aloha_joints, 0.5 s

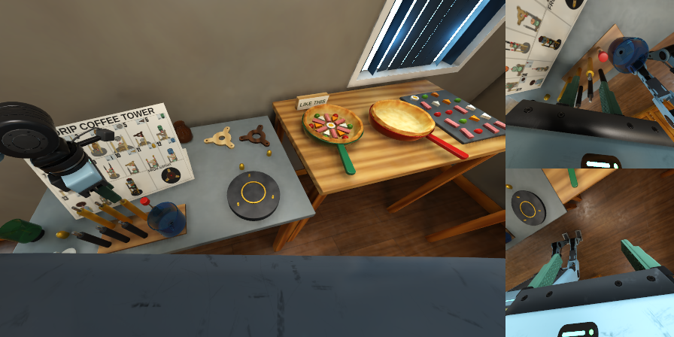R joints 19 123 35 108 -47 104 -145, 335 -369 1268, 0 0 -100, 0 -100 0, 110. L joints 113 80 -94 126 88 -88 5, 372 373 961, 0 0 -100, -66 -75 0, 38. Torso joints 448. Base. Head 1 54. Camera 163 1 1353, 59 1 -80, 1 -100 0
[1.968, 1.391, -1.643, 2.202, 1.542, -1.529, 0.085, 0.34, 0.332, 2.153, 0.610, 1.889, -0.822, 1.819, -2.525, 1.00, 0.448, 0.000, 0.000, 0.000, 0.009, 0.934]

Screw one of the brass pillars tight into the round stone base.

[1.924, 1.393, -1.661, 2.196, 1.503, -1.476, 0.081, 0.34, 0.332, 2.154, 0.610, 1.889, -0.822, 1.819, -2.525, 1.00, 0.448, 0.000, 0.000, 0.000, 0.009, 0.934]
